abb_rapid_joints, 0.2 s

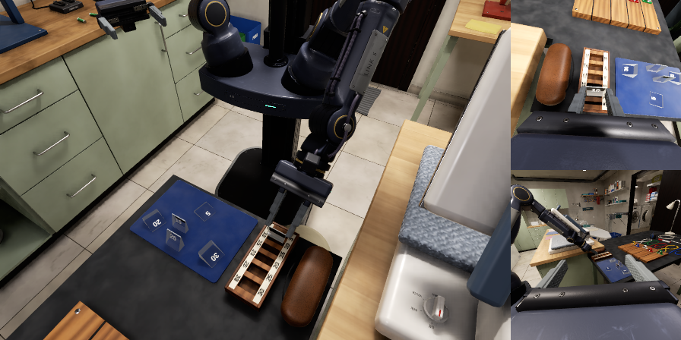R joints 35 -1 -2 126 70 81 43, 373 -207 290, 51 86 -7, 86 -51 1, 110. L joints 8 36 -4 101 -69 -5 47, 618 249 66, 69 -17 -71, -13 -99 11, 36. Torso joints 522. Camera 924 328 584, -61 -26 -75, -39 92 -1
T_ROB_R: MoveAbsJ [35.3,-0.6,-2.4,126.4,70.1,81.4,43.4], vmax, fine, tool0;
T_ROB_R: g_MoveTo 110.0;
T_ROB_L: MoveAbsJ [8.1,36.5,-3.6,101.4,-68.5,-4.7,47.0], vmax, fine, tool0;
T_ROB_L: g_MoveTo 35.6;
Set_torso [521.8];

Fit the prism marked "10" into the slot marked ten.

T_ROB_L: MoveAbsJ [7.5,37.0,-4.5,101.2,-67.9,-5.2,46.7], vmax, fine, tool0;
T_ROB_L: g_MoveTo 0.0;
